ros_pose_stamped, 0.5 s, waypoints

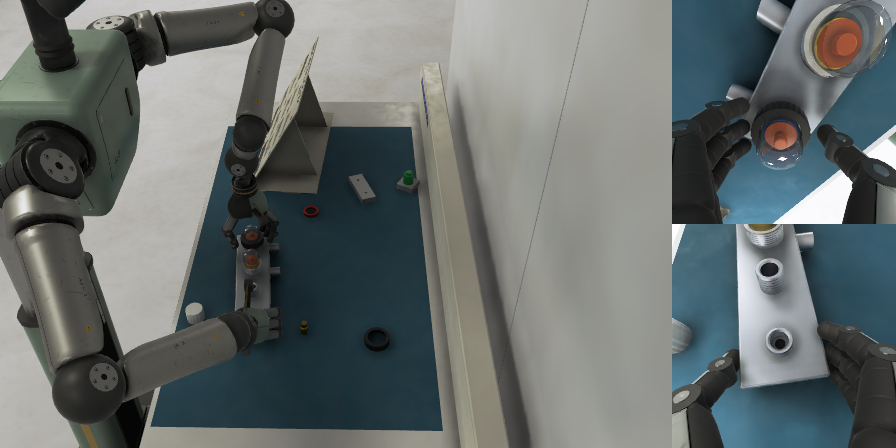R 360 -104 932, -2 71 -70, 100 3 1, 76, tips 0 -49 145, 23 40 146, 0 45 146, -23 46 146. L 329 141 962, -1 1 -100, -86 -50 0, 66, tips 0 42 145, 23 -41 146, 0 -41 147, -23 -41 147. Base. Camera 583 -1103 2095, -3 75 -66, 100 2 -1
right_pose: {position: {x: 0.3602, y: -0.1040, z: 0.9318}, orientation: {x: -0.643, y: -0.662, z: -0.270, w: 0.274}}
right_gripper: {position: 0.0763}
right_thumb: {thumb_x: 0.0000, thumb_y: -0.0495, thumb_z: 0.1447}
right_index: {index_x: 0.0230, index_y: 0.0398, index_z: 0.1464}
right_middle: {middle_x: 0.0000, middle_y: 0.0446, middle_z: 0.1464}
right_ring: {ring_x: -0.0230, ring_y: 0.0457, ring_z: 0.1464}
left_pose: {position: {x: 0.3288, y: 0.1410, z: 0.9623}, orientation: {x: -0.867, y: 0.499, z: 0.006, w: 0.002}}
left_gripper: {position: 0.0657}
left_thumb: {thumb_x: 0.0000, thumb_y: 0.0423, thumb_z: 0.1451}
left_index: {index_x: 0.0230, index_y: -0.0407, index_z: 0.1464}
left_middle: {middle_x: 0.0000, middle_y: -0.0411, middle_z: 0.1468}
left_ring: {ring_x: -0.0230, ring_y: -0.0405, ring_z: 0.1469}
base: {forward: 0.0000, left: 0.0000, turn_left: 0.000}

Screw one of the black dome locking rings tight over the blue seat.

right_pose: {position: {x: 0.3603, y: -0.1045, z: 0.9316}, orientation: {x: -0.644, y: -0.661, z: -0.270, w: 0.275}}
right_gripper: {position: 0.0614}
right_thumb: {thumb_x: 0.0000, thumb_y: -0.0429, thumb_z: 0.1447}
right_index: {index_x: 0.0230, index_y: 0.0391, index_z: 0.1463}
right_middle: {middle_x: 0.0000, middle_y: 0.0397, middle_z: 0.1458}
right_ring: {ring_x: -0.0230, ring_y: 0.0403, ring_z: 0.1464}
left_pose: {position: {x: 0.3290, y: 0.1391, z: 0.9626}, orientation: {x: -1.000, y: -0.027, z: 0.002, w: 0.007}}
left_gripper: {position: 0.0663}
left_thumb: {thumb_x: 0.0000, thumb_y: 0.0427, thumb_z: 0.1451}
left_index: {index_x: 0.0230, index_y: -0.0407, index_z: 0.1470}
left_middle: {middle_x: 0.0000, middle_y: -0.0410, middle_z: 0.1471}
left_ring: {ring_x: -0.0230, ring_y: -0.0409, ring_z: 0.1470}
base: {forward: 0.0004, left: -0.0002, turn_left: 0.000}
